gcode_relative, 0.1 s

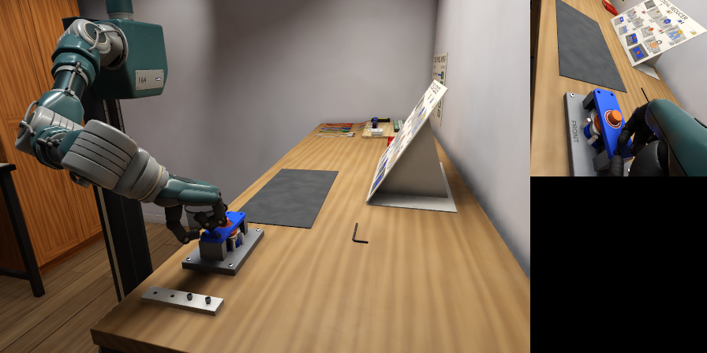R 539 -445 53, 10 15 -98, 55 82 18, 5, tips 17 33 106, 18 61 108, 6 43 74, -10 41 65, -21 39 59. Base. Camera 832 -896 318, -35 89 -30, 94 35 -6

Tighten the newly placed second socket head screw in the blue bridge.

G91 G1 X0.3 Y0.0 Z-0.2 A0.0 B0.0 C0.0 S4.9
